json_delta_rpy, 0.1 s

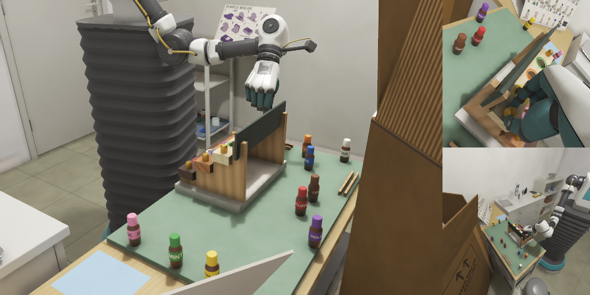R 500 -316 160, 0 0 -100, -2 -100 0, 3, tips 16 33 124, 16 59 125, 6 45 63, -10 43 55, -22 42 51. Base. Camera 663 -1230 513, -27 86 -43, 95 30 0

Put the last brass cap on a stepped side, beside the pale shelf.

{"arm": {"grip": 0.00, "thumb": {"thumb_x": -2.0, "thumb_y": -6.0, "thumb_z": 1.0}, "index": {"index_x": 0.0, "index_y": 4.0, "index_z": 1.0}}}
